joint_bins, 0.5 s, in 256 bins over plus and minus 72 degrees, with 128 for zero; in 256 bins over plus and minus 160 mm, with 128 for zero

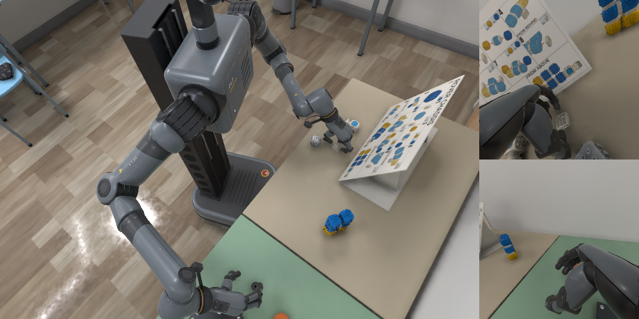R joints -47 43 46 112 108 -64 -6, 299 -521 111, 17 64 -75, 97 -26 0, 53, tips 17 12 124, 27 82 125, 6 82 125, -13 40 66. L joints 8 34 -49 120 2 -69 45, 469 66 10, 2 -1 -100, -96 28 -3, 23, tips 17 -19 108, 26 -74 109, 6 -44 75, -13 -40 66. Torso joints 610. Base. Camera 404 -598 1003, -25 44 -86, 94 32 -11

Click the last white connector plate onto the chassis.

128 128 128 128 128 128 128 142 128 128 128 128 128 128 128 128 128 128 128 128 128 128 128 127 127 129 128 62 128 128 128 128 128 128 128 128 128 128 128 128 128 128 128 128
